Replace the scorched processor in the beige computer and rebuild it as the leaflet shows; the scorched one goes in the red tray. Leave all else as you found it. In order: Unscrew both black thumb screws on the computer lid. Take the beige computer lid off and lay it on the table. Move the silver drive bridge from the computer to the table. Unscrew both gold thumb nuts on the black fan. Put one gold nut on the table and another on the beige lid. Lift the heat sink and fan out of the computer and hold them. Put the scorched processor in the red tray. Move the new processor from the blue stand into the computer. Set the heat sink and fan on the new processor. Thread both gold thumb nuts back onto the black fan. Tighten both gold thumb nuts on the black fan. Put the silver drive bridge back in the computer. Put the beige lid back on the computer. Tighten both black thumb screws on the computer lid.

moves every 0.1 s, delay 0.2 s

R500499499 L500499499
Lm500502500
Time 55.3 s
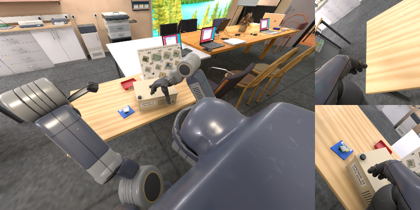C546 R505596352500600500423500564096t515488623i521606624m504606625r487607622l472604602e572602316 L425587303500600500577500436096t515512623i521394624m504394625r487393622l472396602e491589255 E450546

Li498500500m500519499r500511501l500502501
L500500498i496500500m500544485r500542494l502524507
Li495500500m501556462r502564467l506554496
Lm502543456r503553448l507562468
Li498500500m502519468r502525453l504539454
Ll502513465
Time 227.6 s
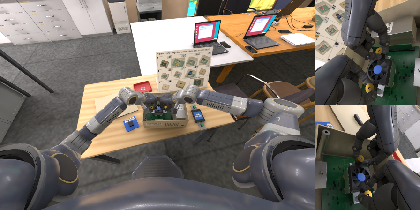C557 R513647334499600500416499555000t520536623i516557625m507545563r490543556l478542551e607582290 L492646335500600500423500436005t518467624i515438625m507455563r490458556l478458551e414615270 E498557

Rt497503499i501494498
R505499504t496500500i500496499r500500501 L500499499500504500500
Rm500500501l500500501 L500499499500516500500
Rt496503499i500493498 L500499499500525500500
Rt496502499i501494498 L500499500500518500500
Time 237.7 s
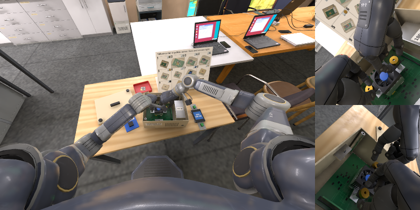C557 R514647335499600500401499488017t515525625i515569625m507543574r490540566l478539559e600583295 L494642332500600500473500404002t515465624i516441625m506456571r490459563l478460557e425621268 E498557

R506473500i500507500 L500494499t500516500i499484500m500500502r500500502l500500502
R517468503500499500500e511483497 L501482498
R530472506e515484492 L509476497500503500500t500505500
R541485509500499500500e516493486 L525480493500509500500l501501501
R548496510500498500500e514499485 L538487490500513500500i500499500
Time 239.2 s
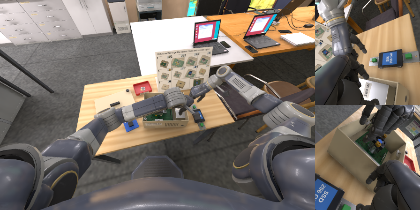C557 R565650347498600499402498480029t515517625i515577625m507544574r490540566l478539559e609583285 L545633320499600500422499437028t515483624i515423625m506456574r490460566l479461560e452604296 E498557

R502507499 L537528491501517499500
R500501499 L534533491500517499500
L533535491500517499500
L528532493500515499500
L519525496501510499500
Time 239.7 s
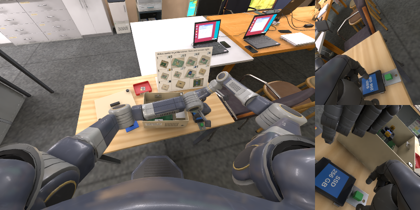C557 R568657348499600499402499480029t515517625i515577625m507544574r490540566l478539559e608585286 L567646315499600500406499466028t515483624i515423625m506456574r490460566l479461560e467602295 E498557

L510517498501506499500
L503508499
hold
hold
hold
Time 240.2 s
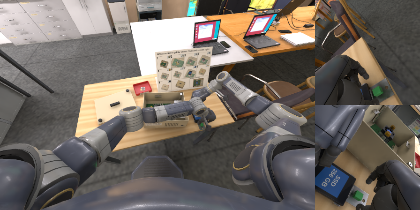C557 R568657348499600499402499480029t515517625i515577625m507544574r490540566l478539559e608585286 L575656313500600500402500480028t515483624i515423625m506456574r490460566l479461560e473602293 E498557

hold
R499498499
R498498500 L498500500
hold
L498499499
hold
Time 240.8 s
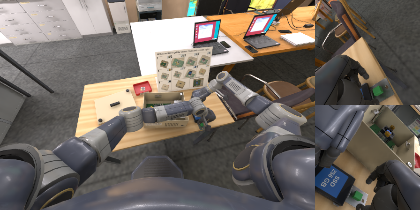C557 R568657348499600499402499480029t515517625i515577625m507544574r490540566l478539559e607585286 L575657314500600500402500480028t515483624i515423625m506456574r490460566l479461560e473602293 E498557

hold
R500506498t500509500i500493500 L499507498t500492500i500507500
R500513497t500513500i500489500 L499513498500501500500t500487500i500512500
R500515497500501500500t500513500i500488500 L499515498t500488500i500512500
R499512498t500512500i500489500 L499513498500501500500t500489500i501512500e503500499
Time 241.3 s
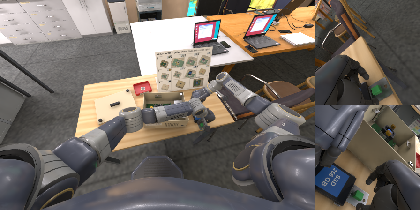C557 R568660348499600499402499480019t515524625i515572625m507544574r490540566l478539559e607587286 L575660313500600500402500480020t515477625i515429625m506456574r490460566l479461560e473603292 E498557

R499507499t500509500i501489500 L499508497t500494500
Rt501504499i501496499m500500499 Lt500495499i500505499m500500499l500499499
Rt501507497i501494497m500500497r500501498l501501498 Lt501490497i501510497m500500497r500500497l500500497
Rt502513495i502489495r500500497 Lt501485495i502515495l501500497
Rt501513495m500500497l501501497 Lm500500497r500500497l501500497
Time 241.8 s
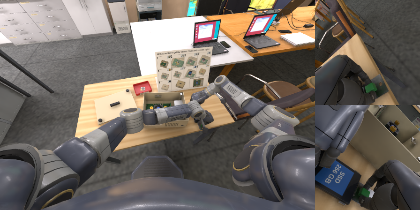C557 R568663348499600499402499481004t515534624i516561625m507544573r490540565l478539559e606589286 L575663313500600500402500481004t515467624i516440625m506456573r490460565l479461559e474603292 E498557

Rt501513496i502487496m500500497r500500497 Lt501485495i502514495m500500497r500500497l501499497
Rm500500497r500500497l500500498 Lm500500497
Rm500500497l500500498 Lm500500497r500500497l500500498
Rm500500497r500500497l500500498 Lm500500497r500500497l500500498
hold
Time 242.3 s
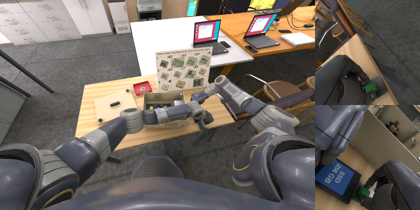C557 R568663348499600499402499481003t515535624i516560625m507544568r491540561l479540555e606589286 L575663313500600500402500481003t515466624i516441625m506456568r490460560l479460555e474603292 E498557

Rm500500497r500501497l500501498 Lm500500497r500499497l500499498
hold
Rm500500497l500501498
Rr499501498l500501498 Lm500499498r499499499l500499499
R499496499 L499497499
R499486499m500501499r499501499 L499486499
R498473499e508486499 L497473499m500500499r500498499l500499499
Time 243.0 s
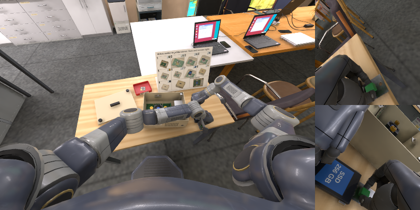C557 R568663348499600499402499481003t515535624i516560625m507544564r490541557l478541551e606588285 L575663313500600500402500481003t515466624i516441625m507455564r490459557l478459552e474603292 E498557

R493462500500501500500r500502499e510481499 L491462500500501500500
R487456500500502500500e509481500 L485456500500502500500
R482455500500502500500e506482503 L479455500500502500500
R478457501500503500500e504483504 L475458500500502500500
R472464502500503500500e500485507 L469464501500503500500
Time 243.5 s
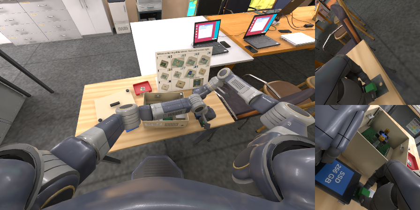C557 R564646348499600500402499483003t515535624i516560625m507545563r490543556l478542551e611579285 L570646313500600500401500483003t515466624i516441625m507455563r490457556l478458551e466599297 E498557

R466471502500503500500e495488512 L462471502500503501500
R459483502500503500500e491494514 L455483502499503501500
R454493502500502500500e486499517 L451494502499503500500
R453498503500502500500e483500519 L450499502500503500500
R453499503500503500500e482501518 L450500502500503501500
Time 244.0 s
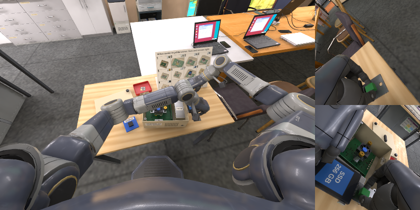C557 R546631349499600499401499488003t515535624i516560625m507545563r490543556l478542551e608574291 L550631314500600500401500488003t515466624i516441625m507455563r490457556l478458551e448601299 E498557

R454499502501503500500e480502519 L450501502499503501500
R454499502501503500500e479500519 L450500502499503500500
R454499502500503500500e476498520 L450500502500503500500
R454499502500503500500e475497519 L450500502500503501500
R457499502e474500517 L454501503499503501500
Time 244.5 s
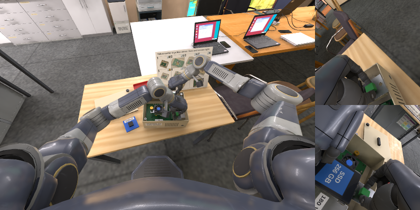C557 R521631351500600499400500493003t515535624i516560625m507545563r490543556l478542551e597573301 L523631316501600500400501493003t515466624i516441625m507455563r490457556l478458551e427607289 E498557

R463501502501502501500e477500514 L461503502499503500500
R477507501 L475508501
R491512499 L489512500
R498508499500500500500 L497509499500500501500
hold
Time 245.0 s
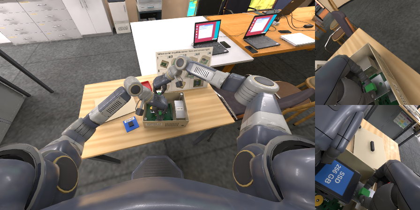C557 R503633352499600500400499497003t515535624i516560625m507545563r490543556l478542551e588574307 L504633317501600500400501497003t515466624i516441625m507455563r490457556l478458551e418611280 E498557

hold
L500499499
R500499499
hold
L501499499
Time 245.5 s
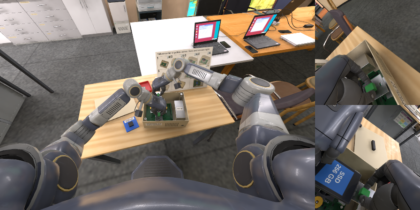C557 R502635352499600499400499497003t515535624i516560625m507545563r490543556l478542551e587575307 L503635317500600500400500497003t515466624i516441625m507455563r490457556l478458551e418611279 E498557

R501500499
hold
hold
hold
R500502499 L500503499500501500500
R500505499500501500500 L499507499
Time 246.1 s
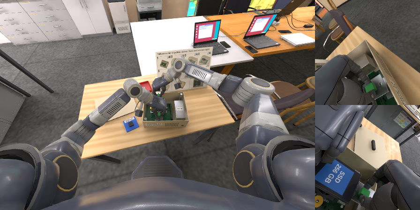C557 R503635353499600499400499497003t515535624i516560625m507545563r490543556l478542551e587575307 L503635317500600500400500497003t515466624i516441625m507455563r490457556l478458551e418611280 E498557

R499509498 L499509499
R500510498 L500510499
R500508499 L500508499
R500506499 L500506499
R500505499 L500505499
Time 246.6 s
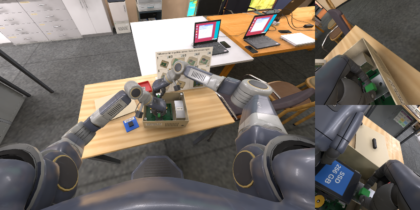C557 R503639352499600499400499498003t515535624i516560625m507545563r490543556l478542551e586578306 L503639317500600500400500498003t515466624i516441625m507455563r490457556l478458551e418613277 E498557

R500504499 L500504499
hold
L499500499
hold
hold
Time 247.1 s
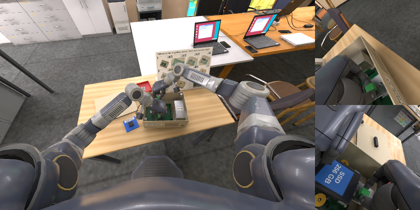C557 R503642353499600499400499498003t515535624i516560625m507545563r490543556l478542551e586579306 L503642317500600500400500498003t515466624i516441625m507455563r490457556l478458551e418614276 E498557

R500500499t501510497i501491497 L500501499t501489497i502511496
Rt500503499i500497499 Lt500496499i500504499
Rt500499500i500501500 Lt500501500i500499500
R500497499t500498500i500502500 L500498499t500502500i500498500
R500488499t500497500i500503500 L499488499t500503500i500497500
R503478499t500496500i500504500e504488502 L496478501t500504500i500496500
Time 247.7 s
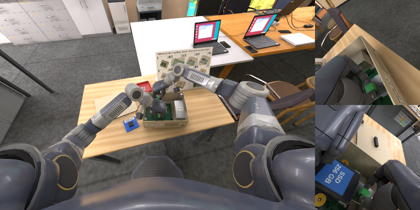C557 R503641353499600499400499498006t515533624i516562625m507545563r490543556l478542551e586579306 L503642317500600500400500498006t515468624i516439625m507455563r490457556l478458551e418614277 E498557

R514472500500502500500t500492500i500507500m500498503r500498504l500499504e513483498 L482477507500498500500t500512500i499488500m500501505r500502504l500502503e488490505
R526470502500504500500m500498507l500499503e520484493 L467482513500495500500t500519500i499481500m500501504r500501503l501503505e482492497
R536474505500506500500t500494500m499499509r500498507l501498506e524488488 L458490517500494500500t500525500i499475500m500501508r500502507l501502506e481496489
R541480505500506500500i499502501r500500504l500500503e524491485 L455497518500494500500t500524500i500477500m500501507r500501504e483498486
R543482505500506500500m499501505r500500503l500500503e523492484 L454501519500494500500m500500506r500500504l500500504e484498486
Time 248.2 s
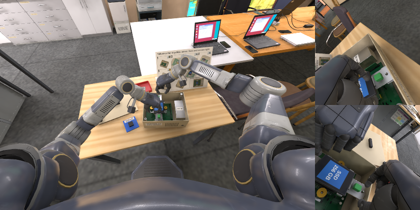C557 R513628354499600500400499503017t515525624i516569625m507543569r490541560l478540554e595571303 L491632323500600500400500492033t515486625i515419626m507456568r490458560l479461555e412610276 E498557

R543482505500506500500r500500502l500500502e521494484 L454503519500493500500r500500502l500500502
R542482505500506500500r500500502e519494484 L455508519500493501500m500500502r500500502l500500502
R539484505499506500500m500500501r500500502e515492487 L456513519500494501500
R530489504499505499500r500500502l501500501 L457516518500494500500r500500502
R520494502500503499500 L457517518500494500500r500501501
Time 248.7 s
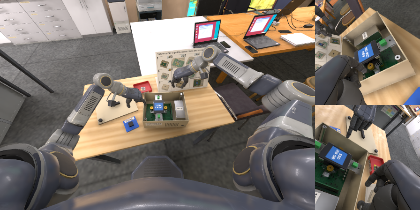C557 R536618358499600500401499515019t515523624i515571626m506543574r490541564l478540558e607567294 L465636334500600500402500479057t515502624i515405625m507457574r490459564l478461559e405610268 E498557

R509498500r500499501 L457519517500494501500r500501501
R502499500l500499501 L457518517501493501500
L457518518501493500500
L458518518500494500500e494493504
L459518517500494501500e494491506
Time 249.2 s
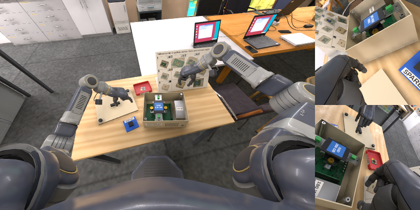C557 R542617359500600500402500518019t515523624i515571626m506543574r490540566l479539559e609566292 L441646344500600500405500467057t515502624i515405625m507457574r490460566l478460559e402610265 E498557

L461517516500494501500e496492508
L470514512501495500500e498494508
L481511508501497500500
L491506503
R501500498
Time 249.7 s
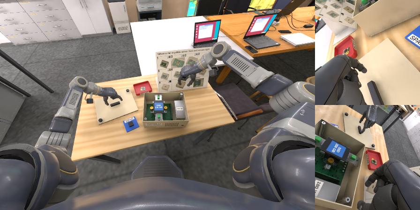C557 R542617359500600500402500518019t515523624i515571626m506543574r490540566l478539560e609566292 L423655352501600500409501459057t515502624i515405625m507457574r490460566l478460559e400606268 E498557

hold
hold
L501505499
L501510499
L500511499
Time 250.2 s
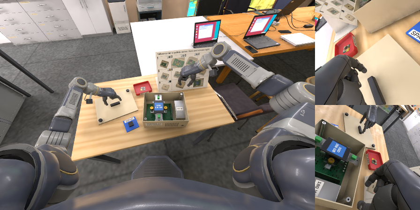C557 R542617358500600500402500518019t515523624i515571626m506543574r490540566l478539560e609566292 L422657352500600500409500458057t515502624i515405625m507457574r490460566l478460559e401606268 E498557

L500509499
R500499499 L501505499
hold
L500499499
hold
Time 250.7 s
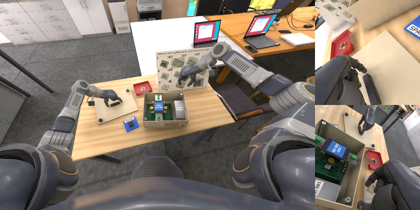C557 R542617359500600500402500518019t515523624i515571626m506543574r490540566l478539560e609566292 L422661352500600500409500459057t515502624i515405625m507457574r490460566l478460559e402607268 E498557

Lt500496500i500504500
L500500499t500488500i500512500
Lt500488500
Lt500489500i500511500
Lt500498500i500503500
Lt501488500i501513500m500500497r500500498l501500498
Lt501478498i502523498r500500497
Lt501475498i502525498m500500497l501500497
L500500499t502472496i503527496m500500497r500500497
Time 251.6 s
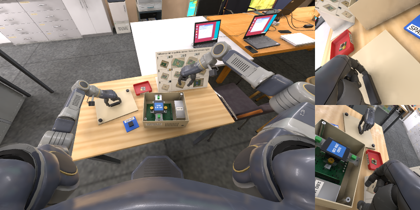C557 R542617359500600500402500518019t515523624i515571626m506543574r490540566l478539560e609566292 L422661352500600500409500459042t515493624i515414626m507457573r490460565l479460558e402607268 E498557

Lm500500497r500500497l500500498
Lm500500497l500500498
Li502527496m500500497r500500497l500500498
hold
Lm500500497r500499497l500499498
hold
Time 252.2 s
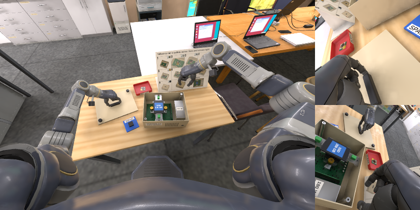C557 R542617359500600500402500518019t515523624i515571626m506543574r490540566l478539560e609566292 L422661352500600500409500458041t515492624i515415626m507457567r490460559l479460554e402607268 E498557

L500498499m500500497l500499498
L500491499m500499498r500499498l500499498
L500481499
L501467499
L503455498m500499499r499498499
L510451497500502500500e490486506
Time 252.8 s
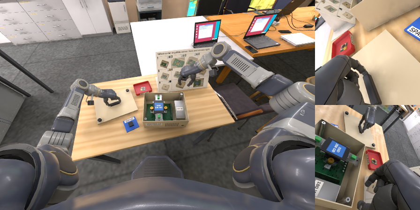C557 R542617358500600499402500518019t515523624i515571626m506543574r490540566l478539560e609566292 L422656351500600500409500459042t515492624i515415626m507456563r490459556l478459551e401606267 E498557

L518454496500504500500e491486508
L526459494500505500500e496489510
L533464493500506500500e500491511
L540476492500506500500e504496511
L545488490500506500500e508501510
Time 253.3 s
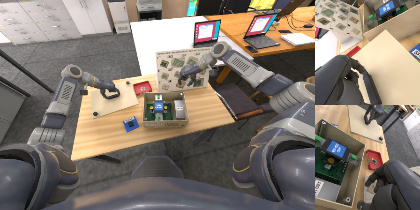C557 R542617358500600500402500518019t515523624i515571626m506543574r490540566l478539560e609566292 L432632350500600500407500464042t515492624i515415626m507455563r490457556l478458551e397600271 E498557

L548495490499506500500e510503510
L548497490500505500500e512504511
L548498490500505499500e513504512
L548498490500506499500e514502514
L547498490500506500500e515501515
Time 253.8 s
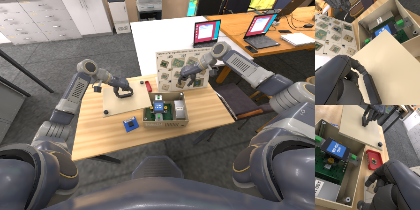C557 R542617358500600499402500518019t515523624i515571626m506543574r490540566l478539560e609566292 L457628345499600500403500475042t515492624i515415626m507455563r490457556l478458551e403602276 E498557

L547498489500505500500e516500516
L547498489500505500500e517499517
L547498490500506499500e519498518
L547498490500506499500e521496519
L547498490501505500500e522495519
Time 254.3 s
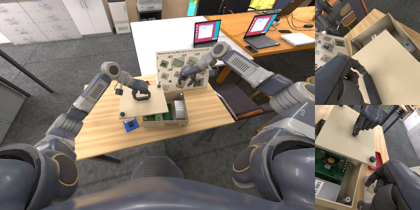C557 R542617358500600500402500518019t515523624i515571626m506543574r490540566l478539560e609566292 L483628340499600500401499485042t515492624i515415626m507455563r490457556l478458551e412602285 E498557

L547498490501505500500e524495519
L545499490500505499500e525495518
L534503492500504499500
L521506495501503500500
L508504497
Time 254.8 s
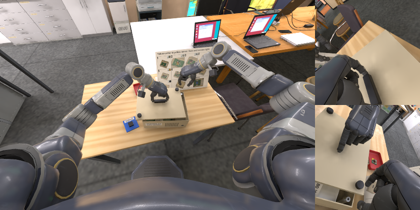C557 R542617358500600500402500518019t515523624i515571626m506543574r490540566l478539560e609566292 L509629336500600499400500496042t515492624i515415626m507455563r490457556l478458551e424600295 E498557

hold
hold
hold
hold
hold
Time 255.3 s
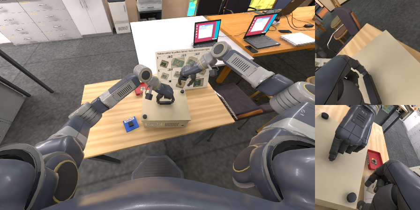C557 R542617358500600500402500518019t515523624i515571626m506543574r490540566l478539560e609566292 L513631335500600500400500497042t515492624i515415626m507455563r490457556l478458551e426600295 E498557

hold
L499497499
hold
hold
hold
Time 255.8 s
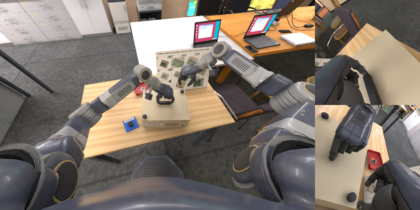C557 R542617358500600500402500518019t515523624i515571626m506543574r490540566l478539560e609566292 L512630335500600500400500497042t515492624i515415626m507455563r490457556l478458551e425600295 E498557

L499499499
L499499499500500499500
L499500499
L499501499
L499502499501500500500
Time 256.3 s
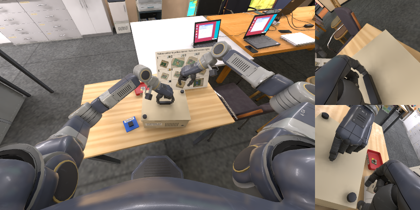C557 R542617358500600500402500518019t515523624i515571626m506543574r490540566l478539560e609566292 L512631335500600500400500497042t515492624i515415626m507455563r490457556l478458551e425600294 E498557

L499503499
L499502499
L499501499
L499500499
L499500499
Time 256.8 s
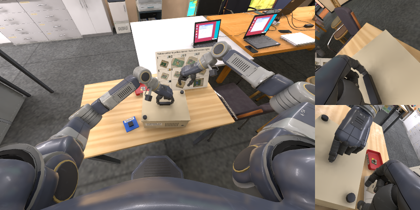C557 R542617358500600500402500518019t515523624i515571626m506543574r490540566l478539560e609566292 L512633335500600501400500497042t515492624i515415626m507455563r490457556l478458551e425602294 E498557

L499500499
hold
hold
hold
L500498498
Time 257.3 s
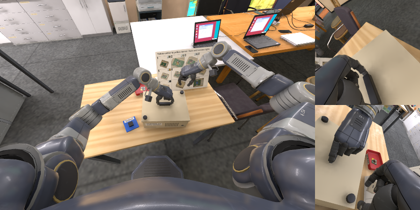C557 R542617358500600500402500518019t515523624i515571626m506543574r490540566l478539560e609566292 L512634335500600501400500497042t515492624i515415626m507455563r490457556l478458551e425602293 E498557

hold
L500499498
L500501498
L499501498
L499501499
hold
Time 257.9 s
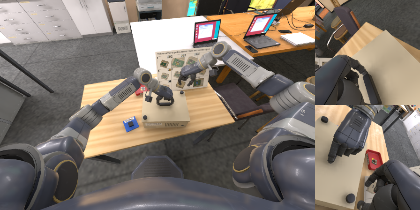C557 R542617358500600500402500518019t515523624i515571626m506543574r490540566l478539560e609566292 L513635335500600501400500497042t515492624i515415626m507455563r490457556l478458551e425602293 E498557

hold
L499501499t500479498i501520498
Lt500493500i500507500
Lt500501500i500499500
L499500499t500502500i500498500
L499498499t500503500i500497500
L499495499t500504500i500497500
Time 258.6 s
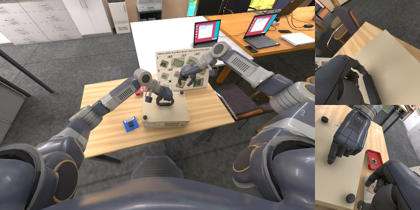C557 R542617359500600500402500518019t515523624i515571626m506543574r490540566l478539560e609566292 L512635335500600501400500497045t515494624i515413626m507455563r490457556l478458551e426603293 E498557

L500488499
L500483498m500501503r500502502l500501502
L499488498m500502507r500501504l500501503
L499495499m500502507r500503505l501503504
Li500499500m500501507r500501506l501501505
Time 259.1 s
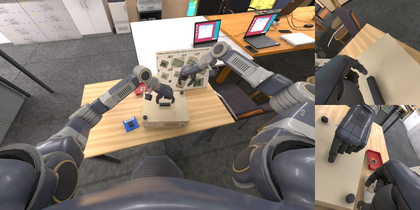C557 R542617358500600500402500518019t515523624i515571626m506543574r490540566l478539560e609566292 L512630335500600501400500497049t515498624i515410626m507456566r490458557l478459552e426601295 E498557

Lm500500505
R499499499500501500500 L498499498500499500500t500496500i500503500m500499504r500500505l500500504
R499499499500504500500 L494494495500496500500t500488500i500511500
R499498499500507500500 L488489490500493500500i500511500
R499498498500511500500 L481491484500490500500t500489500i500511500e481506486
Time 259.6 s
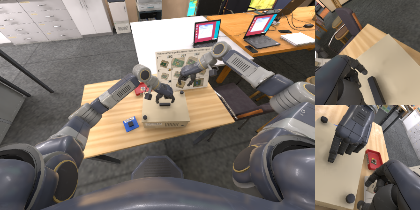C557 R542617358500600499402500520019t515523624i515571626m506543574r490540566l478539560e609566292 L511629334500600501400500495044t515494625i515413626m507456574r490460565l478461559e424601294 E498557

R499502498500513500500 L475497480500486500500t500490500i500511500e477511478
R499516499501510500500e503502496 L473500478500484500500t500491500i500505500
R499530499501506500500 L473499478499484500500t500493500i500506500
R500532499 L473499478499484500500t500496499i501508499l501500500
R500527499 L473500478499484500500t500499500i500503500
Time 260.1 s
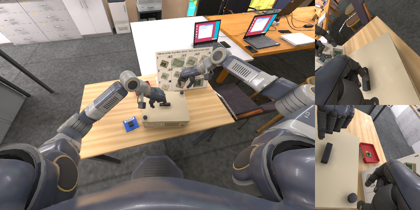C557 R542624359499600500407500538019t515523624i515571626m506543574r490540566l478539560e612568289 L499627324500600501405501469022t515478625i515427626m507456574r490460566l478461559e414608281 E498557

R499521499 L473500478499484501500t501494499i501508499
R499515499500500500500 L474501479500485501500t500500501i500498500
R500508499 L479506483500488501500t500501500
L486513488500492501500i499496500
R500500499 L493516494
